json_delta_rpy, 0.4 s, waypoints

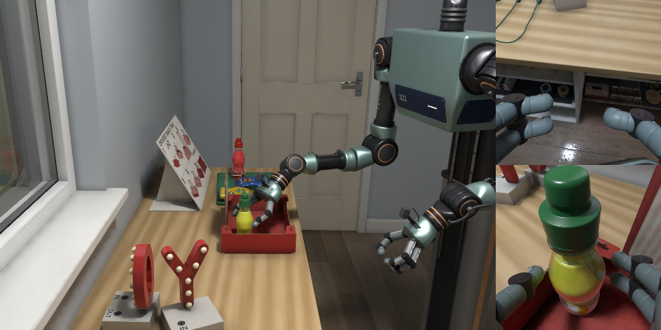R 573 -164 846, 76 34 -56, 41 -91 0, 67, tips 0 -44 145, 12 41 147, -12 40 147. L 332 221 878, 75 -12 -65, -19 -98 -4, 44, tips 0 31 129, 12 -30 130, -12 -30 131. Base. Camera 949 1136 1485, -27 -91 -32, -96 28 1

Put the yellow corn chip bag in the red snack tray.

{"right": {"position": {"x": -12.7, "y": -5.7, "z": 9.1}, "grip": 0.54, "thumb": {"thumb_x": 0.0, "thumb_y": 0.1, "thumb_z": 0.0}, "index": {"index_x": 0.0, "index_y": 1.5, "index_z": 0.0}, "middle": {"middle_x": 0.0, "middle_y": 1.5, "middle_z": -0.1}}, "left": {"position": {"x": 0.2, "y": 0.1, "z": 0.0}, "thumb": {"thumb_x": 0.0, "thumb_y": 0.0, "thumb_z": 0.3}, "index": {"index_x": 0.0, "index_y": 0.7, "index_z": 0.7}, "middle": {"middle_x": 0.0, "middle_y": 0.1, "middle_z": 0.2}}, "base": {"forward": 0.2, "left": -0.1, "turn_left": 0.0}}
